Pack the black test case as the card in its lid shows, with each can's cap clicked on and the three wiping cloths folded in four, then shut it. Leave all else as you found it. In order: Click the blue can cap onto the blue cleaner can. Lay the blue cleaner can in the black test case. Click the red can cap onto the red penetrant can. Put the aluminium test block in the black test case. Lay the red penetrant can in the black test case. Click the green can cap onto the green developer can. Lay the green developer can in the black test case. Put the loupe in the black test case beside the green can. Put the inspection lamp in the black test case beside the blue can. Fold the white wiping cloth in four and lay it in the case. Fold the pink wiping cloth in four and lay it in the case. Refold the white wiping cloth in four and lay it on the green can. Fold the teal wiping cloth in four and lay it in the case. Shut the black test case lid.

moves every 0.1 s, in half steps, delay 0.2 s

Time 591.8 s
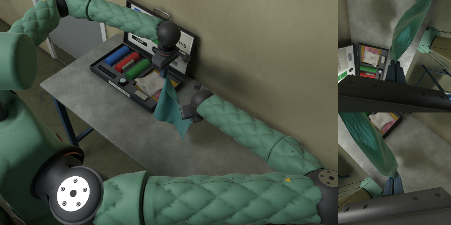C552 R530755440489592537596500528002e590658315 L503736477495600504432499427002e392688530

R459490462478504494500 L486524497500536500500
R454490463475506494500 L486524500499536499500
R449490463475506494500 L484526498499536499500
R446490463476504495500e493472559 L483528500499534499500
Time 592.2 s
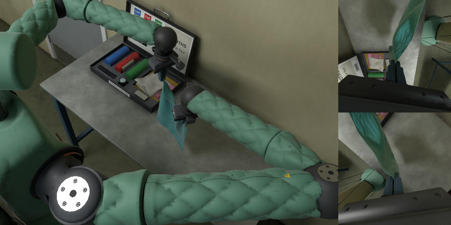C552 R523753432495597522597500524002e590655321 L501741477497600505415500447002e389690530

R452490463478504494500 L484526498499532499500
R454490463479504495500 L486524497500532500500
R461490471482504495500 L489518497500528500500
R465492475484504498500 L492514497500522500500
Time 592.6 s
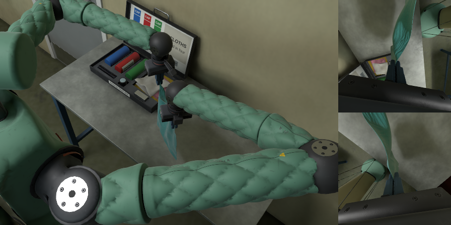C552 R513751425499600506598499521002e588649332 L498747477498600505405500469002e386693530

R475494482490502498500 L493510498500514500500
R485496490493502498500 L494506500500508500500
R492496494 L496502498499504499500
hold
